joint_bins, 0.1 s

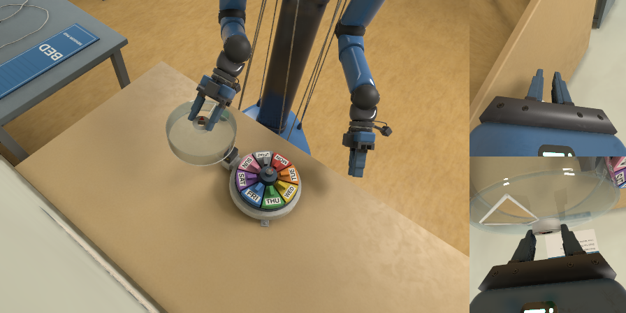R joints -22 -8 125 -28 -73 32, 516 -150 976, 76 -18 -63, 23 97 0, 51. L joints 16 -23 120 0 -44 -89, 455 324 890, 77 23 -60, 57 19 80, 21. Torso joints 706. Base. Camera 1006 78 1677, -51 -12 -85, -34 94 7

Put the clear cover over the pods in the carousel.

112 144 117 111 108 145 112 128 128 128 128 128 128 56 128 128 128 128
